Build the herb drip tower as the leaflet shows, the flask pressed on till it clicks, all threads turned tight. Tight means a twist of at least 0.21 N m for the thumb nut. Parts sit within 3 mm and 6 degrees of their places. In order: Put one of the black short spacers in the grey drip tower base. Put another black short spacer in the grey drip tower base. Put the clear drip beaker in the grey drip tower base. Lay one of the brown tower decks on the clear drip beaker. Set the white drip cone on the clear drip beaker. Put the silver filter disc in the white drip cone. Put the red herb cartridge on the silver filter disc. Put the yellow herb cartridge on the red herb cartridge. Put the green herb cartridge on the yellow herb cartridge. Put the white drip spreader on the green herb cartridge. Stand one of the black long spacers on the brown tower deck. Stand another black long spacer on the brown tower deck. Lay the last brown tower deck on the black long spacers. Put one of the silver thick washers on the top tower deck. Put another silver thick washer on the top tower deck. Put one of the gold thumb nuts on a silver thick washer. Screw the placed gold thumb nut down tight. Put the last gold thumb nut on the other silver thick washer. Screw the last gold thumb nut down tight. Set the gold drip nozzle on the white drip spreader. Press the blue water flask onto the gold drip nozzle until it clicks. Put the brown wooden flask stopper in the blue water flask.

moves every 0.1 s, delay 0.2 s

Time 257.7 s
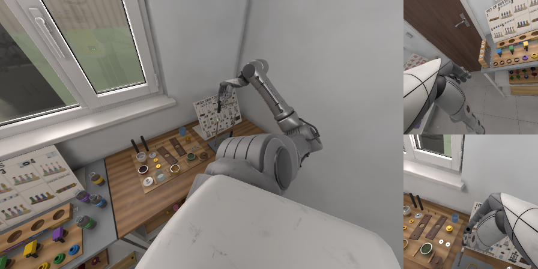C544 R528595411466591477445500583004t516536633i517563635m507549568r489546560e596591333 L360599151500600500591500459104t509510633i525388635m506387635r489387631e438603101 E434544

R501520499t502519494
R501515500t502519494
R501510499t502519493
R501508499t502519493
R501507499t502519493
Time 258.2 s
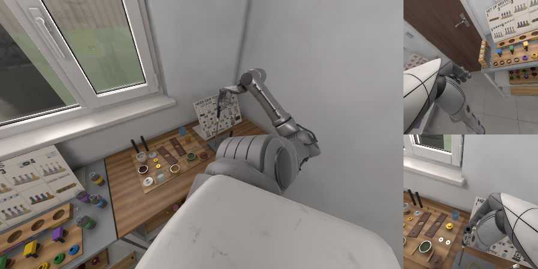C544 R529604411465591477445500583004t516536634i517563635m507549568r489546560e595596330 L360599151500600500591500459104t509510633i525388635m506387635r489387631e438603101 E434544

Rt502518493i503482493
Rt502518493
Rt502518494
Rt502518494
Rt502518494
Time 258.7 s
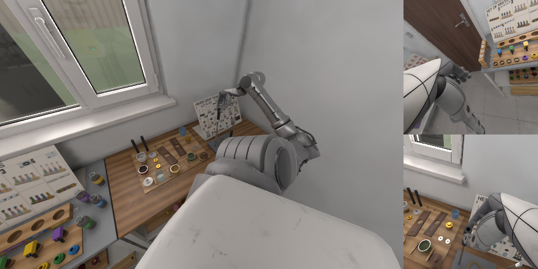C544 R529606411465591477445500583004t516536633i517563635m507549568r489546560e595597330 L360599151500600500591500459104t509510633i525388635m506387635r489387631e438603101 E434544

Rt502518494
R500505499t502518494
R500516499t502519494
R501528499t502519494
R501536500t502518494
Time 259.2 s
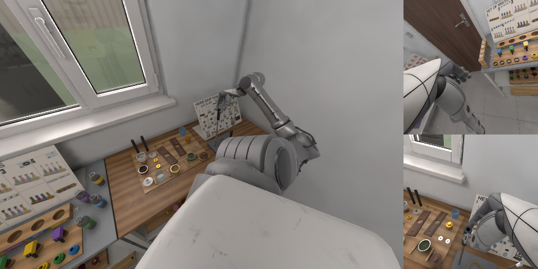C544 R528609411465591477445500583004t516536634i517563635m507549568r489546560e595598329 L360599151500600500591500459104t509510633i525388635m506387635r489387631e438603101 E434544

R501542500t502518493
R501544499t503518493e490522488
R501544499t503519493
R501544499t502518494
R501544500
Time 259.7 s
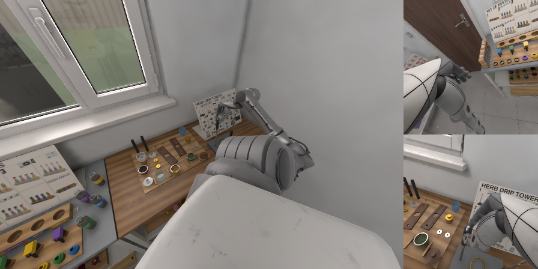C544 R529630411465591477444500583004t516536633i517563635m507549568r489546560e591608324 L360599151500600500591500459104t509510633i525388635m506387635r489387631e438603101 E434544

R500544499
R501544499t503519494
R501544499t503519494
R501542500t503518494
R501538499
